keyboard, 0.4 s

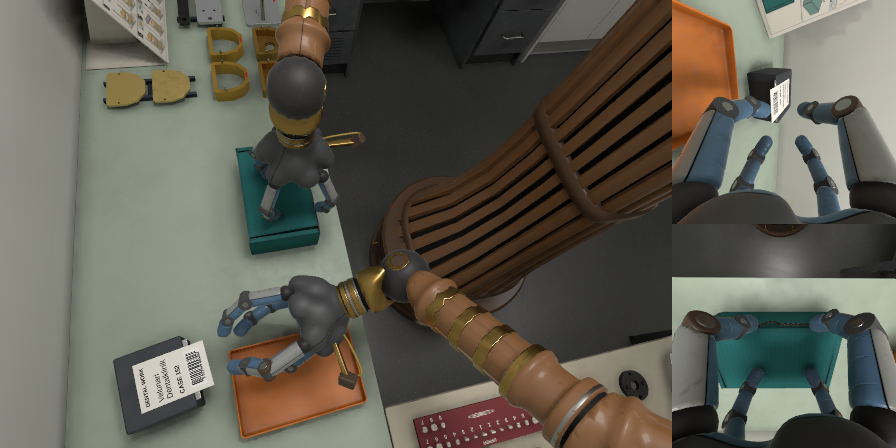R 0 687 371, 1 100 0, -54 1 -84, 105, tips 0 -61 178, 61 0 179, -1 63 178, -64 1 178. L -72 658 66, -87 35 -34, 3 -66 -75, 60, tips 0 40 179, 39 0 179, 0 -40 179, -39 0 179. Base. Camera 1624, 11 91 40, 99 -12 0

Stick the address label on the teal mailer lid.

R> a2 r17 w1 l1 z3 thumb 0 -5 1 index 8 0 2 middle -1 6 2 ring -7 1 2 L> a25 f29 s11
